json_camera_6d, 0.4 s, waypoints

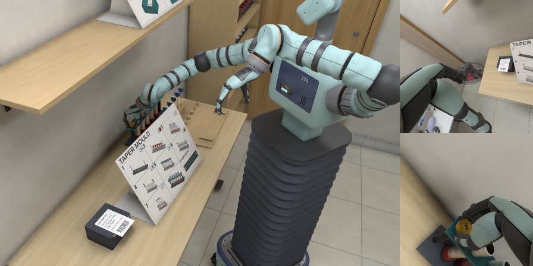R -309 -38 1567, -4 79 61, -98 -15 13, 19, tips 11 24 104, 21 55 105, 5 56 105. L 92 -78 952, -4 79 61, 86 -28 43, 81, tips 13 10 103, 18 -89 104, 3 -90 105. Base. Camera 1067, 5 -79 -61
{"right": {"position": [-0.309, -0.038, 1.567], "rotation": [-0.200, 0.592, -0.781, -0.979, -0.155, 0.133], "gripper": 0.019, "thumb": [0.011, 0.024, 0.104], "index": [0.021, 0.055, 0.105], "middle": [0.005, 0.056, 0.105]}, "left": {"position": [0.092, -0.078, 0.952], "rotation": [-0.511, -0.542, 0.667, 0.859, -0.282, 0.428], "gripper": 0.081, "thumb": [0.013, 0.010, 0.103], "index": [0.018, -0.089, 0.104], "middle": [0.003, -0.090, 0.105]}, "base": [0.000, 0.000, 0.000]}

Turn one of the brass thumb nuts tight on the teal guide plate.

{"right": {"position": [-0.310, -0.040, 1.566], "rotation": [-0.845, 0.299, -0.444, -0.533, -0.542, 0.650], "gripper": 0.007, "thumb": [0.013, 0.028, 0.103], "index": [0.020, 0.053, 0.104], "middle": [0.005, 0.053, 0.104]}, "left": {"position": [0.092, -0.078, 0.952], "rotation": [-0.511, -0.543, 0.667, 0.859, -0.282, 0.428], "gripper": 0.081, "thumb": [0.013, 0.010, 0.103], "index": [0.018, -0.089, 0.104], "middle": [0.003, -0.090, 0.105]}, "base": [0.000, 0.000, 0.000]}
